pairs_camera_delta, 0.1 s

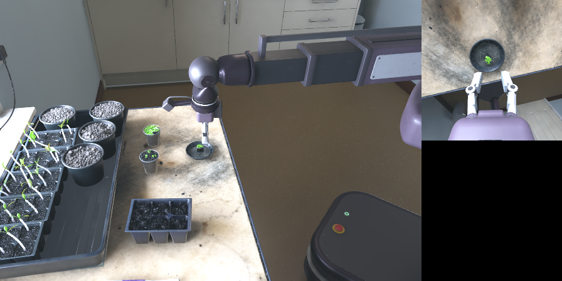R -15 -17 916, -1 70 71, -3 -71 70, 34. Camera 1407, 0 -79 -61

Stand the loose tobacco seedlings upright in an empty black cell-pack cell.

position x=-1 y=+1 z=-1 rotation rx=+0.0 ry=+0.8 rz=+0.6 grip=-16
